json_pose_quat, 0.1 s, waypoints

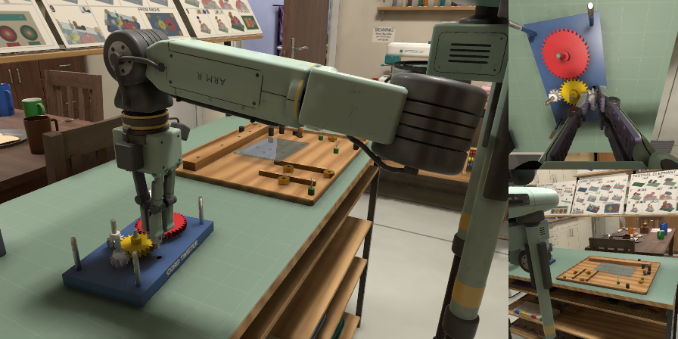R 555 386 88, 1 0 -100, -100 2 -1, 15. Base. Camera 166 795 384, 43 -83 -36, -88 -47 0
{"arm": {"position": [0.555, 0.386, 0.088], "rotation": [0.004, -0.701, 0.713, -0.003], "gripper": 0.015}, "base": [0.000, 0.000, 0.000]}

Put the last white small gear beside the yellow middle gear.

{"arm": {"position": [0.553, 0.385, 0.079], "rotation": [0.003, -0.706, 0.708, -0.002], "gripper": 0.009}}
